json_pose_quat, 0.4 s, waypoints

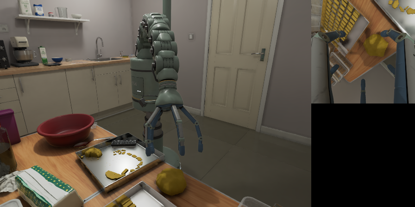R 496 619 849, 32 39 -87, -94 28 -22, 157, tips 0 -85 191, 81 -26 191, 50 69 191, -50 68 192, -81 -26 191. Camera 883 944 1174, -66 -68 -32, -71 70 -2
{"arm": {"position": [0.496, 0.619, 0.849], "rotation": [0.253, -0.599, 0.757, 0.056], "gripper": 0.157, "thumb": [0.000, -0.085, 0.191], "index": [0.081, -0.026, 0.191], "middle": [0.050, 0.069, 0.191], "ring": [-0.050, 0.068, 0.192], "little": [-0.081, -0.026, 0.191]}}

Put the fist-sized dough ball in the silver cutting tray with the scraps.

{"arm": {"position": [0.508, 0.632, 0.777], "rotation": [0.257, -0.570, 0.776, 0.084], "thumb": [0.000, -0.084, 0.191], "ring": [-0.050, 0.069, 0.191]}}
